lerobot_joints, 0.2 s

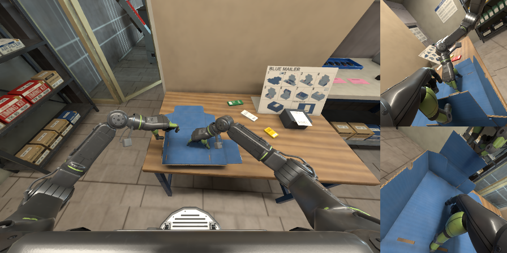R joints 41 26 -54 85 69 -64 -41, 468 -43 13, 0 0 -100, 18 98 0, 71, tips 15 -12 122, 16 104 124, 6 44 74, -10 40 66, -22 39 60. L joints 29 39 -30 108 86 -63 -40, 443 93 150, 11 -35 -93, -26 89 -37, 38, tips 14 -10 114, 15 -83 114, 6 -44 74, -10 -40 66, -22 -39 60. Torso joints 458. Base. Head 0 50. Camera 97 0 623, 64 0 -77, 0 -100 0
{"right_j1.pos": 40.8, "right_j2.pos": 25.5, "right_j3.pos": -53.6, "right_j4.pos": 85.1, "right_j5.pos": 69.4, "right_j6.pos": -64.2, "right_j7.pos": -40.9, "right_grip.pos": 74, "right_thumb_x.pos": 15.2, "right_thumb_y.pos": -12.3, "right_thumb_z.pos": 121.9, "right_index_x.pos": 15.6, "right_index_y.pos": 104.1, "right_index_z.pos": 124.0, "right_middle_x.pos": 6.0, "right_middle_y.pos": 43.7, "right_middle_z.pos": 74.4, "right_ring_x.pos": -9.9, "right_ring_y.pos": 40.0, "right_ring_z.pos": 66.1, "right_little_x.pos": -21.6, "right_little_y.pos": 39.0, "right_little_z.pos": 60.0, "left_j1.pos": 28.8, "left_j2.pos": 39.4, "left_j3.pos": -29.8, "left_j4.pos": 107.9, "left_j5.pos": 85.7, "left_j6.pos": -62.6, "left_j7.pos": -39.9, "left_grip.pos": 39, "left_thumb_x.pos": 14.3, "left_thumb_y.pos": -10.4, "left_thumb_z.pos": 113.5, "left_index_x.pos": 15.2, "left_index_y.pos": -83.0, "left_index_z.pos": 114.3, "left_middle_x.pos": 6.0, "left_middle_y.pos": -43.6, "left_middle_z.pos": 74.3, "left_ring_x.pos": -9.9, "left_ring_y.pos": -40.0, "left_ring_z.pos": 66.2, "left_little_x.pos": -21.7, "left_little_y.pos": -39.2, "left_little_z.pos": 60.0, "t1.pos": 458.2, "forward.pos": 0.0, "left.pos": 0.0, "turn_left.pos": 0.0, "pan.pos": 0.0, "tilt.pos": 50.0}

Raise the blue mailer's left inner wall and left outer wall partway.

{"right_j1.pos": 41.0, "right_j2.pos": 24.9, "right_j3.pos": -55.0, "right_j4.pos": 83.8, "right_j5.pos": 67.6, "right_j6.pos": -65.1, "right_j7.pos": -40.1, "right_grip.pos": 59, "right_thumb_x.pos": 14.7, "right_thumb_y.pos": -14.4, "right_thumb_z.pos": 120.3, "right_index_x.pos": 17.1, "right_index_y.pos": 91.6, "right_index_z.pos": 126.6, "right_middle_x.pos": 6.0, "right_middle_y.pos": 43.7, "right_middle_z.pos": 74.5, "right_ring_x.pos": -9.9, "right_ring_y.pos": 40.0, "right_ring_z.pos": 66.2, "right_little_x.pos": -21.3, "right_little_y.pos": 39.0, "right_little_z.pos": 59.2, "left_j1.pos": 28.4, "left_j2.pos": 41.7, "left_j3.pos": -27.6, "left_j4.pos": 107.7, "left_j5.pos": 88.9, "left_j6.pos": -63.6, "left_j7.pos": -41.7, "left_grip.pos": 39, "left_thumb_x.pos": 14.4, "left_thumb_y.pos": -10.6, "left_thumb_z.pos": 113.1, "left_index_x.pos": 15.1, "left_index_y.pos": -82.4, "left_index_z.pos": 113.8, "left_middle_x.pos": 6.0, "left_middle_y.pos": -43.6, "left_middle_z.pos": 75.1, "left_ring_x.pos": -9.9, "left_ring_y.pos": -40.0, "left_ring_z.pos": 66.9, "left_little_x.pos": -21.4, "left_little_y.pos": -39.3, "left_little_z.pos": 60.3, "t1.pos": 457.9, "forward.pos": 0.0, "left.pos": -0.1, "turn_left.pos": 0.0, "pan.pos": 0.0, "tilt.pos": 50.0}
